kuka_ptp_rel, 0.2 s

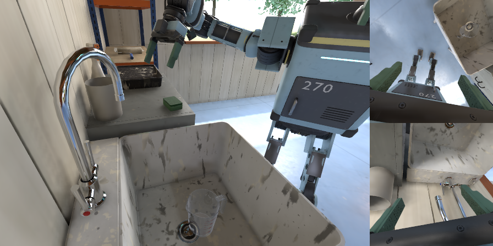R joints 67 105 -25 110 94 -76 32, 424 -558 601, 51 -11 -85, 30 95 6, 110. L joints 156 9 -85 83 -49 104 -99, 366 -14 735, 0 0 -100, 0 -100 0, 110. Torso joints 437. Camera 920 -215 728, -77 -37 -52, -45 89 3

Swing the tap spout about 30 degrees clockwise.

R: PTP_REL {A1 6.26, A2 -2.68, A3 -5.94, A4 -0.48, A5 -5.05, A6 2.24, A7 0.32}
L: PTP_REL {A1 0.34, A2 -0.05, A3 0.14, A4 -0.30, A5 0.07, A6 0.28, A7 -0.07}
SET_torso({t1 -1.9})
